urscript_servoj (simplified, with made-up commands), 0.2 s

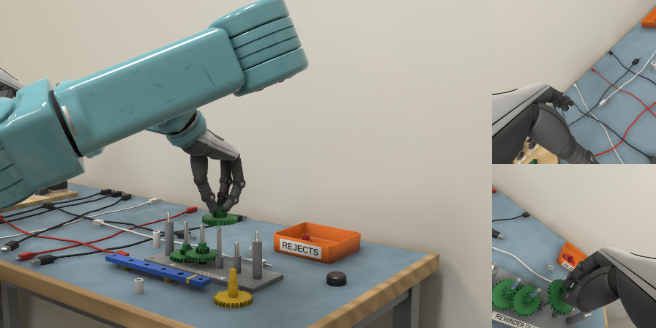R joints 129 39 -114 121 63 -77 100, 532 -163 122, 7 -1 -100, 97 -22 7, 4, tips 15 37 124, 24 56 125, 6 56 125. L joints 80 63 -34 129 73 -105 52, 459 292 206, 0 0 -100, -100 0 0, 96, tips 15 12 123, 21 -106 124, 4 -106 125. Torso joints 222. Base. Camera -269 -860 375, 77 61 -17, 62 -78 -1
right: servoj([2.2579, 0.6731, -1.9892, 2.1178, 1.1039, -1.3494, 1.7456])
right: rq_move(245)
right: set_thumb([0.015, 0.037, 0.124])
right: set_index([0.024, 0.056, 0.125])
right: set_middle([0.006, 0.056, 0.125])
left: servoj([1.3987, 1.1056, -0.5856, 2.2568, 1.2687, -1.8273, 0.9013])
left: rq_move(0)
left: set_thumb([0.015, 0.012, 0.123])
left: set_index([0.021, -0.106, 0.124])
left: set_middle([0.004, -0.106, 0.125])
set_torso([0.222])
set_base([0.000, 0.000, 0.0000])

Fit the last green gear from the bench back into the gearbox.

right: servoj([2.2586, 0.6557, -2.0159, 2.1203, 1.0929, -1.3455, 1.7869])
right: rq_move(255)
right: set_thumb([0.016, 0.050, 0.120])
right: set_index([0.023, 0.051, 0.123])
right: set_middle([0.006, 0.051, 0.122])
left: servoj([1.3962, 1.1068, -0.5854, 2.2583, 1.2681, -1.8253, 0.9019])
set_base([0.000, 0.000, 0.0003])
